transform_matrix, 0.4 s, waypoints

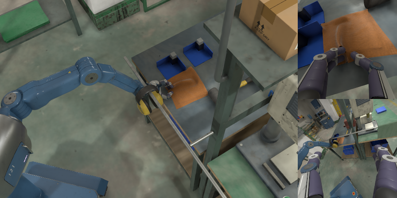R 576 -182 554, 39 82 -43, 76 -54 -35, 126, tips 0 -75 146, 12 74 147, -12 74 147. L 640 656 19, 59 49 -64, 43 -86 -27, 13, tips 0 16 145, 12 -13 147, -12 -14 147. Camera 878 -298 1635, -18 47 -87, 97 25 -7
right matrix: 0.518 0.763 0.385 0.576 0.196 -0.545 0.815 -0.182 0.832 -0.347 -0.432 0.554; gripper: 0.126; thumb: 0.000 -0.075 0.146; index: 0.012 0.074 0.147; middle: -0.012 0.074 0.147
left matrix: 0.681 0.432 0.591 0.640 0.118 -0.861 0.495 0.656 0.723 -0.268 -0.637 0.019; gripper: 0.013; thumb: 0.000 0.016 0.145; index: 0.012 -0.013 0.147; middle: -0.012 -0.014 0.147

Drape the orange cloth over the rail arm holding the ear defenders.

right matrix: 0.520 0.763 0.385 0.577 0.198 -0.545 0.815 -0.180 0.831 -0.347 -0.434 0.554
left matrix: 0.702 0.410 0.583 0.638 0.088 -0.862 0.500 0.658 0.707 -0.299 -0.640 0.014; gripper: 0.000; thumb: 0.000 0.009 0.145; index: 0.012 -0.003 0.147; middle: -0.012 -0.006 0.147
